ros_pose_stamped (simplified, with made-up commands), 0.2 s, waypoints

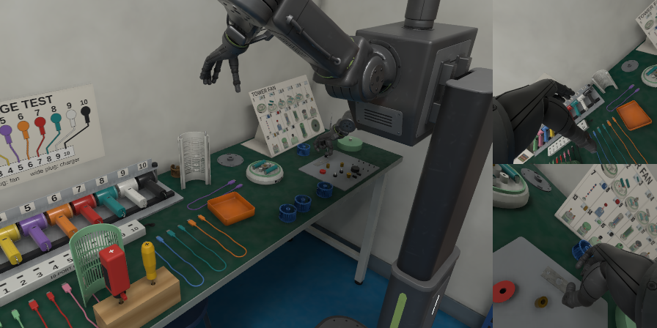R 483 -363 846, 0 0 -100, 100 -3 0, 17, tips 13 18 90, 14 60 91, 5 37 62, -9 34 55, -18 33 50. L 415 254 1286, 0 0 -100, -100 0 0, 81, tips 13 10 103, 18 -89 104, 3 -90 105, -11 -90 102, -24 -88 86. Base. Camera -315 904 1582, 62 -62 -48, -70 -71 2
right_pose: {position: {x: 0.4830, y: -0.3626, z: 0.8458}, orientation: {x: -0.718, y: -0.696, z: -0.002, w: 0.001}}
right_gripper: {position: 0.0175}
right_thumb: {thumb_x: 0.0132, thumb_y: 0.0183, thumb_z: 0.0900}
right_index: {index_x: 0.0138, index_y: 0.0603, index_z: 0.0913}
right_middle: {middle_x: 0.0050, middle_y: 0.0365, middle_z: 0.0625}
right_ring: {ring_x: -0.0086, ring_y: 0.0337, ring_z: 0.0552}
right_little: {little_x: -0.0180, little_y: 0.0326, little_z: 0.0502}
left_pose: {position: {x: 0.4151, y: 0.2536, z: 1.2856}, orientation: {x: 0.707, y: -0.707, z: -0.001, w: 0.001}}
left_gripper: {position: 0.0806}
left_thumb: {thumb_x: 0.0126, thumb_y: 0.0104, thumb_z: 0.1033}
left_index: {index_x: 0.0178, index_y: -0.0891, index_z: 0.1042}
left_middle: {middle_x: 0.0033, middle_y: -0.0896, middle_z: 0.1052}
left_ring: {ring_x: -0.0106, ring_y: -0.0901, ring_z: 0.1021}
left_little: {little_x: -0.0237, little_y: -0.0879, little_z: 0.0857}
base: {forward: 0.0000, left: 0.0000, turn_left: 0.000}

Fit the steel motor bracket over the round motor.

right_pose: {position: {x: 0.4828, y: -0.3626, z: 0.8435}, orientation: {x: -0.719, y: -0.695, z: 0.000, w: 0.000}}
right_gripper: {position: 0.0183}
right_thumb: {thumb_x: 0.0132, thumb_y: 0.0175, thumb_z: 0.0902}
right_index: {index_x: 0.0133, index_y: 0.0612, index_z: 0.0915}
right_middle: {middle_x: 0.0049, middle_y: 0.0364, middle_z: 0.0627}
right_ring: {ring_x: -0.0087, ring_y: 0.0337, ring_z: 0.0553}
right_little: {little_x: -0.0175, little_y: 0.0326, little_z: 0.0506}
left_pose: {position: {x: 0.4150, y: 0.2536, z: 1.2856}, orientation: {x: 0.707, y: -0.707, z: -0.001, w: 0.001}}
base: {forward: 0.0000, left: -0.0001, turn_left: 0.000}
